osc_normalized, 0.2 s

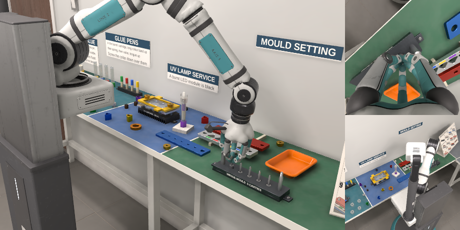R 403 -435 59, 4 14 -99, 100 0 4, 2, tips 0 -9 145, 9 -3 146, 5 7 145, -5 7 145, -9 -3 145. Base. Camera -470 -1050 633, 64 67 -37, 72 -69 1

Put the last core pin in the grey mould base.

[0.000, -0.005, -0.017, 0.001, 0.000, 0.009, 1.00, 0.000, 0.000, 0.000, 0.000, 0.000, 0.000, 0.000, 0.000, 0.000, 0.000, 0.000, 0.000, 0.000, 0.000, 0.000, 0.000, 0.000, 0.000]
